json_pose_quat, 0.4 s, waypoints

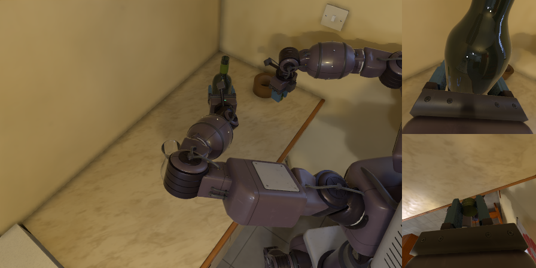R 614 194 200, 0 0 -100, 54 -84 0, 30. L 630 427 241, 99 -7 -10, -8 -99 -7, 72. Camera -176 596 1063, 60 -7 -80, -13 -99 -1
{"right": {"position": [0.614, 0.194, 0.200], "rotation": [0.002, -0.959, -0.284, 0.001], "gripper": 0.030}, "left": {"position": [0.630, 0.427, 0.241], "rotation": [0.000, 0.739, -0.051, 0.672], "gripper": 0.072}}

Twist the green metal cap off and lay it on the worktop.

{"right": {"position": [0.618, 0.198, 0.073], "rotation": [0.001, -0.979, -0.203, 0.003], "gripper": 0.001}, "left": {"position": [0.633, 0.544, 0.293], "rotation": [-0.116, 0.739, 0.016, 0.664], "gripper": 0.062}}
